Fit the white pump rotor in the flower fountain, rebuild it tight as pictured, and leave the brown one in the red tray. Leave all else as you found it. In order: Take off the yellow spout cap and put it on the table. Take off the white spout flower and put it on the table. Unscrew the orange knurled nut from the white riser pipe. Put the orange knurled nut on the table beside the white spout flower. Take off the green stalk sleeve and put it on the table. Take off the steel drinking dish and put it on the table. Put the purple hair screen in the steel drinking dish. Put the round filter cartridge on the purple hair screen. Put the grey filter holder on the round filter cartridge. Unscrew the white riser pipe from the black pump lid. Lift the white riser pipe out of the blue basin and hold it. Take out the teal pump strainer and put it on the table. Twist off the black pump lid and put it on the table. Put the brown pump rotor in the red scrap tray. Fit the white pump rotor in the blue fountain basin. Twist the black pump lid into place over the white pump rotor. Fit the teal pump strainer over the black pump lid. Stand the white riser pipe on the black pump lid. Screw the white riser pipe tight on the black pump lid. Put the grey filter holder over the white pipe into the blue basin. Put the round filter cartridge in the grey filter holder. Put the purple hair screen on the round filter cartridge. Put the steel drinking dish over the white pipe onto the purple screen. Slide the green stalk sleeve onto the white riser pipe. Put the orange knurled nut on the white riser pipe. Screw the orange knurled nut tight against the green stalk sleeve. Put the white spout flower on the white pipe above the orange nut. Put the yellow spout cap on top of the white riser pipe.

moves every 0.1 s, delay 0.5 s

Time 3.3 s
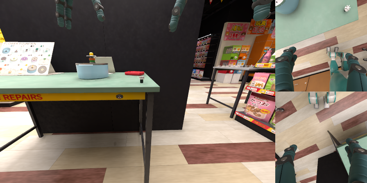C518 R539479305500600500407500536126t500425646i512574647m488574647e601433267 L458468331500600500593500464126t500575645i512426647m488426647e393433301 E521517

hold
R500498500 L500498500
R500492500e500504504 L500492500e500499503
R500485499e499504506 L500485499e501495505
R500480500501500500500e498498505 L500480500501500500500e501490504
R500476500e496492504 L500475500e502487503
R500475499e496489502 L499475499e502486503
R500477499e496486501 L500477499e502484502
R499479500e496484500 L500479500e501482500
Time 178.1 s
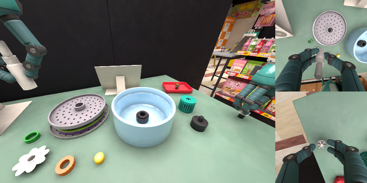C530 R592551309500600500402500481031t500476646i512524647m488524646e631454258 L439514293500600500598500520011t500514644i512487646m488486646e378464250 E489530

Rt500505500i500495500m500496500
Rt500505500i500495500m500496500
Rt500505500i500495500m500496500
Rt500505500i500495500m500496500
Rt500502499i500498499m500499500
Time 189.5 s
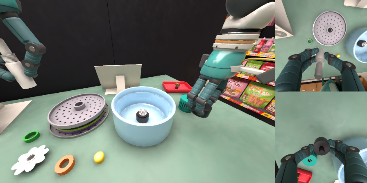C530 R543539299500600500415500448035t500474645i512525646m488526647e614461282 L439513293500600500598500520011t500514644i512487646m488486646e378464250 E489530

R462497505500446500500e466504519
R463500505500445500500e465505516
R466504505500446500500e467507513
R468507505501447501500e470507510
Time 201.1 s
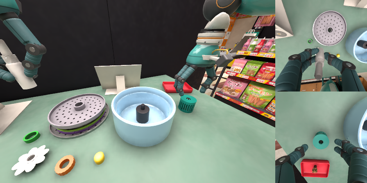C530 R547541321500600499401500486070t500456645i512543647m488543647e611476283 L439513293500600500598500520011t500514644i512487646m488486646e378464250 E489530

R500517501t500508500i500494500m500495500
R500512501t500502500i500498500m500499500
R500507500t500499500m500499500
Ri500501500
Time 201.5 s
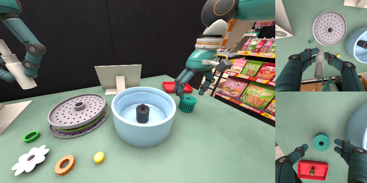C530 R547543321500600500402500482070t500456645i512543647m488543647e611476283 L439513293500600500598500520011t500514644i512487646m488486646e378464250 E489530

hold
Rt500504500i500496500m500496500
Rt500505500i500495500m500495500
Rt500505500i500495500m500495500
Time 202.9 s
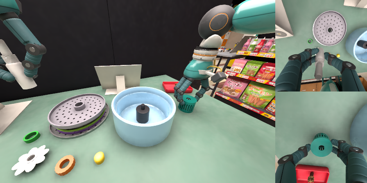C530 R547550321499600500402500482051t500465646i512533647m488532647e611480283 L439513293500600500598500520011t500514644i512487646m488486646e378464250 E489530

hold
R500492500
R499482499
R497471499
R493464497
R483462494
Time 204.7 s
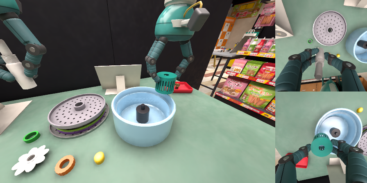C530 R516522310500600500402500481048t500467645i512533647m488532647e589473297 L439513293500600500598500520011t500514644i512487646m488486646e378464250 E489530

hold
hold
hold
R500508501
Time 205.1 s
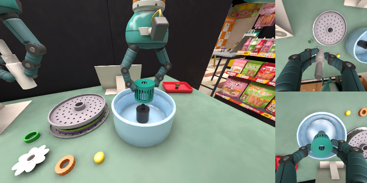C530 R502527305500600500402500480048t500467645i512533647m488532647e576477301 L439513293500600500598500520011t500514644i512487646m488486646e378464250 E489530

R500516501500500499500
R500521500
R500522500
R500523500e502508498
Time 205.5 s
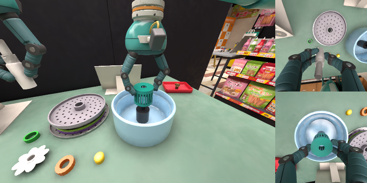C530 R502529305499600500402499480048t500467645i512533647m488532647e576479300 L439513293500600500598500520011t500514644i512487646m488486646e378464250 E489530

R501522500
R500518501
R500515500
R500512499
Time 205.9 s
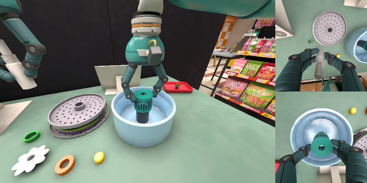C530 R502536305500600500402500480048t500467645i512533647m488532647e576482300 L439513293500600500598500520011t500514644i512487646m488486646e378464250 E489530

R500509500
hold
hold
hold
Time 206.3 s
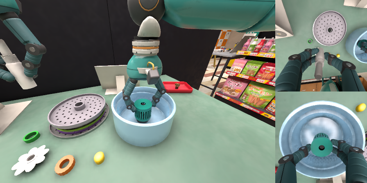C530 R502545305500600500402500480048t500467645i512533647m488532647e576485299 L439513293500600500598500520011t500514644i512487646m488486646e378464250 E489530

Rt500507499i500494499m500495499
Rt500499500i500499500m500499500
Rt500498500i500502500m500502500
Rt500498500i500503500m500503500
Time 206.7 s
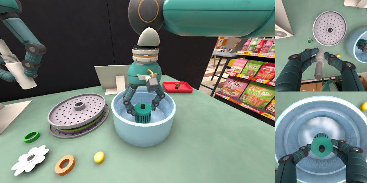C530 R502548305500600500402500480048t500467645i512532647m488532647e576488298 L439513293500600500598500520011t500514644i512487646m488486646e378464250 E489530

Rt500497500i500504500m500504500
Rt500495500i500506500m500506500
Ri500504500
Rm500503500
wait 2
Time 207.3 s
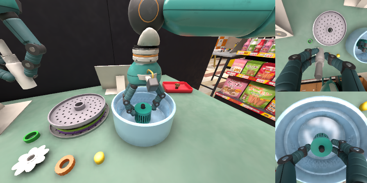C530 R502548305500600500402500480053t500464646i512535647m488534647e576488298 L439513293500600500598500520011t500514644i512487646m488486646e378464250 E489530

R500495500 L501497500500496500500
R500486500 L503492500500490500500
R500476500 L509490502500479500500
R500470500 L519493504500466500500
R506468501 L529498506500457500500
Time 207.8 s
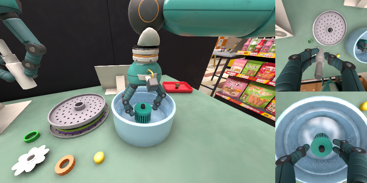C530 R502548305500600500402500480062t500460646i512539647m488539647e576488298 L439513293500600500598500520011t500514644i512487646m488486646e378464250 E489530

R516469503 L537501508500452499500m500521490
R529474505 L542504508500449499500
R540478508 L544506509500448500500
R547482509 L545508509500448500500
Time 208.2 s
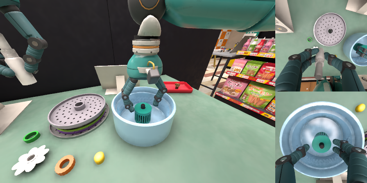C530 R502542305500600500402500480062t500460646i512539647m488539647e576485299 L441510293500600500593500536011t500514644i512487646m488486646e380463252 E489530

R549484509 L546509509500448499500
R549486509 L546510509500448499500e538502521
R549487509 L545512509500448500500
R549488509 L544513508500448500500
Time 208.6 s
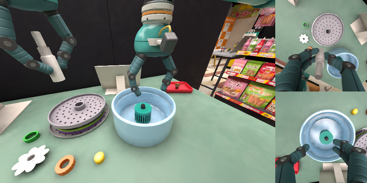C530 R509529307500600500402500480062t500460646i512539647m488539647e583477299 L457511296500600500547500588011t500514644i512487646m488486646e390464262 E489530

R550488510 L543514508500448499500
R547489509 L537515507501451499500
R543490508e525481473 L530516506500455500500
R536492507 L521514504500463500500
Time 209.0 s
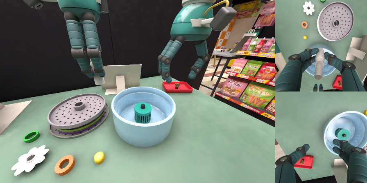C530 R530521311500600500402500480062t500460646i512539647m488539647e602471291 L477515300500600500470500595011t500514644i512487646m488486646e407465273 E489530

R526494505 L511511502501474499500
R515497503500501500500 L504508501501486499500
L500503500500495500500
hold
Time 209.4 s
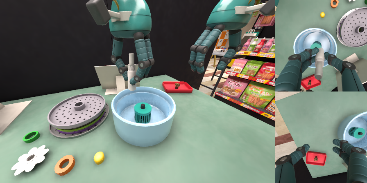C530 R552516315500600500402500480062t500460646i512539647m488539647e617463279 L495521304500600500412500547011t500514644i512487646m488486646e425468279 E489530

L500500500
R500500500
L500504500
L500513500500499499500
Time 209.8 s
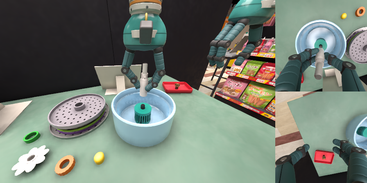C530 R564514317500600500402500481062t500460646i512539647m488539647e623459271 L501526305500600500400500507011t500514644i512487646m488486646e431471280 E489530

L500518500
L500519500
L500516500
L500512500
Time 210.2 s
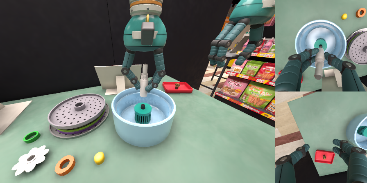C530 R564514317500600500402500481062t500460646i512539647m488539647e623458271 L502527305500600500400500506011t500514644i512487646m488486646e431472280 E489530

L500507500
L500503500
hold
hold
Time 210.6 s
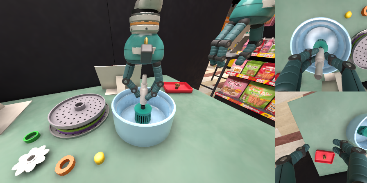C530 R564514317500600500402500481062t500460646i512539647m488539647e623458271 L502534305500600500400500505011t500514644i512487646m488486646e431475280 E489530

L501501501500524500500
L501501501500548500500
L501501501501556500500
L502501501501557500500
L502501500501558500500
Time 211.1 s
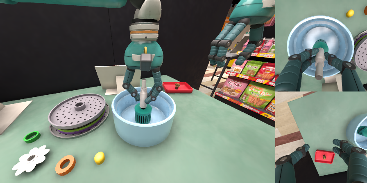C530 R564514317500600500402500481062t500460646i512539647m488539647e623458271 L501537305501600500400501505011t500514644i512487646m488486646e431477279 E489530

L502501500501557500500
L502501500501557501500
L502501500500558501500
L502501499500557500500
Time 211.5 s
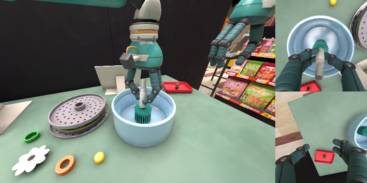C530 R564514317500600500402500481062t500460646i512539647m488539647e623459271 L501537306501600500419501558011t500514644i512487646m488486646e431476280 E489530

L502501499501557500500
L501501499501558500500
L501501499500557500500
L501501499500557500500
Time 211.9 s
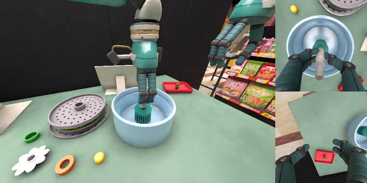C530 R564514317500600500402500481062t500460646i512539647m488539647e623459271 L502537306500600500492500600011t500514644i512487646m488486646e431474280 E489530

L501501499500557500500
L500501499501557500500
L500501499501557499500
L500500499500557500500
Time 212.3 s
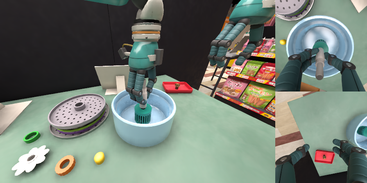C530 R564514317500600500402500481062t500460646i512539647m488539647e623458271 L502537306500600500571500571011t500514644i512487646m488486646e432472280 E489530

L500500499500556500500
L500501499500557500500
L499501499501557500500
L499501500500557500500
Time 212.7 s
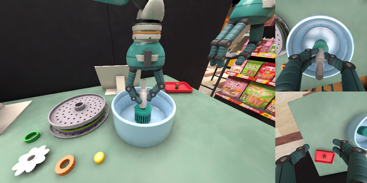C530 R564514317500600500402500481062t500460646i512539647m488539647e623458271 L502537305500600500600500492011t500514644i512487646m488486646e432471280 E489530

L499501500500556500500
L499501500500556500500
L500500501500557500500
L500499501500557500500
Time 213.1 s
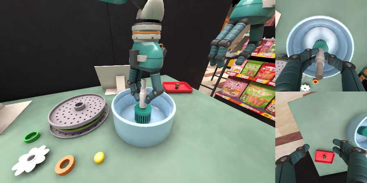C530 R564514317500600500402500481062t500460646i512539647m488539647e623458271 L502537305500600500559500419011t500514644i512487646m488486646e432470280 E489530

L500497501500553500500
L500497501500533500500
hold
hold
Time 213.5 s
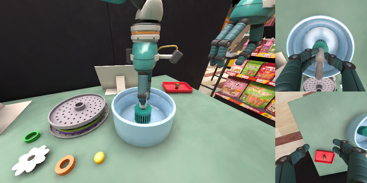C530 R564514317500600500402500481062t500460646i512539647m488539647e623458271 L502537305500600500477500403011t500514644i512487646m488486646e431469280 E489530

hold
L500500500500500500500
hold
hold
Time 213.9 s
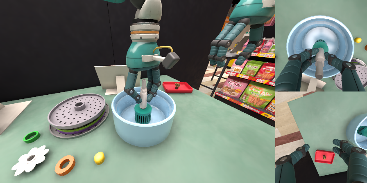C530 R564514317500600500402500481062t500460646i512539647m488539647e623458271 L502537305500600500419500442011t500514644i512487646m488486646e431468280 E489530

hold
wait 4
Lt500483492i500513495m500515494
Lt500495498i500504499m500504499
Lt500501500i500499500m500499500
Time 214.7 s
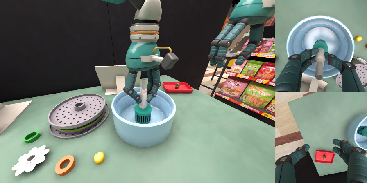C530 R564514317500600500402500481062t500460646i512539647m488539647e623458271 L502537305500600500418500443013t500516645i512486646m488486646e431468280 E489530

Lt500502500i500498500m500498500
Lt500503500i500497500m500497500
Lt500503500i500496500m500496500
Lt500503500
Lt500501500i500497500
Lt500501500i500497500m500498500
Lt500502500
L500500500500495500500
L501501500500475500500t500502501m500499500
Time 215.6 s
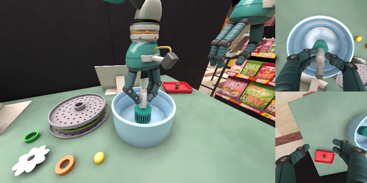C530 R564514317500600500402500481062t500460646i512539647m488539647e623458271 L501537305500600500418500443020t500519645i512483646m488482646e431468280 E489530

L501501500500455500500
L501500500500447500500
L501500500500446500500
L501500500500445500500
L501500500500445500500
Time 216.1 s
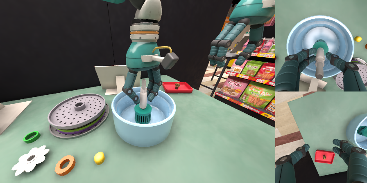C530 R564514317500600500402500481062t500460646i512539647m488539647e623458271 L501537305500600500420500440025t500521645i512479647m488480647e431468280 E489530

L501500500499446499500
L501500500499446499500
L500500500500446500500
L500500500500445500500
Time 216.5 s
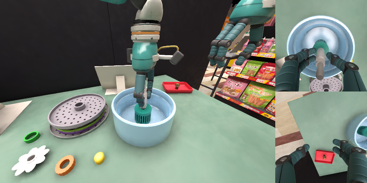C530 R564514317500600500402500481062t500460646i512539647m488539647e623458271 L502537305500600500482500402026t500522646i512479647m488479647e431469280 E489530

L500500500499445500500
L500500501499445500500
L501500501500446500500
L500500501500446500500
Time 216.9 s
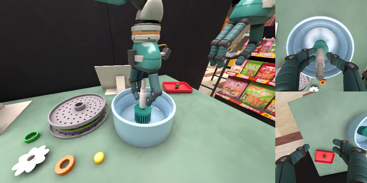C530 R564514317500600500402500481062t500460646i512539647m488539647e623458271 L502537305501600500560499420026t500522646i512479647m488479647e431470280 E489530

L500500501500446500500
L499500501499445500500
L499501500499445500500
L499501500500445500500
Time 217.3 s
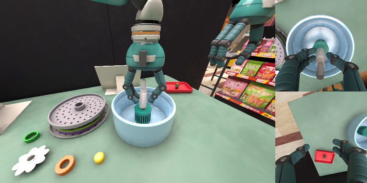C530 R564514317500600500402500481062t500460646i512539647m488539647e623458271 L502537305501600500600499492026t500522646i512479647m488479647e432471280 E489530

L500500500500446500500
L500499500499446500500
L500500500499446500500
L499500500500451500500t500494500i500505500m500505500
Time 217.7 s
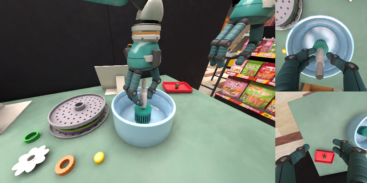C530 R564514317500600500402500481062t500460646i512539647m488539647e623458271 L502537306500600500573500568026t500522646i512479647m488479647e432472280 E489530

L499500500500471500500
L500500500500490500500t500494500i500505500m500505500
Lt500494500i500505500m500505500
L500500500t500499500i500505500m500505500
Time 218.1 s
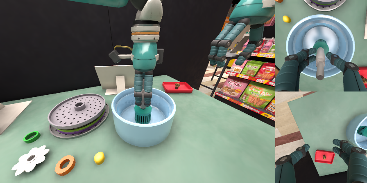C530 R564514317500600500402500481062t500460646i512539647m488539647e623458271 L502537306500600500499500600026t500522646i512479647m488479647e431474280 E489530

Li500500499m500505500
Lt500492497i500505498m500504498
Lt500481492i500512495m500511495
Lt500474487i500518493m500516492
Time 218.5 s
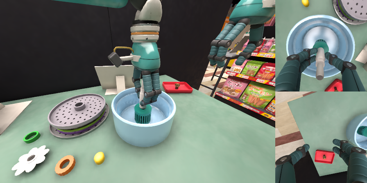C530 R564514317500600500402500481062t500460646i512539647m488539647e623458271 L502537306500600500454500589017t500517646i512483647m488483647e431475280 E489530

Lt500480490i500514494m500513494
L500500499500506500500
L501500499500526500500t500480491i500515494m500514494
L501500500500545500500t500479490i500516494m500515494
L501500499500553500500t500476488i500518493m500517493
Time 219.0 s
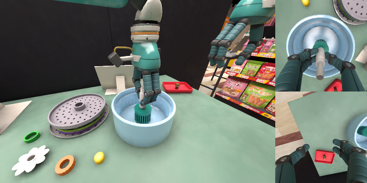C530 R564514317500600500402500481062t500460646i512539647m488539647e623458271 L502537306500600500454500589013t500516646i512485646m488486647e431475280 E489530

L501500499501554500500t500474486i500520491m500518491
L501500499501554500500
L501499499500555500500m500518492
L500499499500555500500
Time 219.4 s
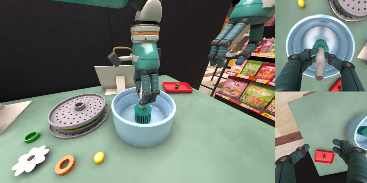C530 R564514317500600500402500481062t500460646i512539647m488539647e623458271 L502537306500600500470500595011t500515645i512486646m488487646e431474280 E489530

L500500499501555500500
L500500499501555500500
L500499500500554500500
L500499500500554500500
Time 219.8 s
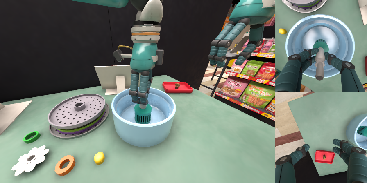C530 R564514317500600500402500481062t500460646i512539647m488539647e623458271 L502537305500600500548500587011t500514645i512486646m488487646e432473280 E489530

L500500500501554500500
L500499500501555500500
L500499500501555500500
L500500500500554500500
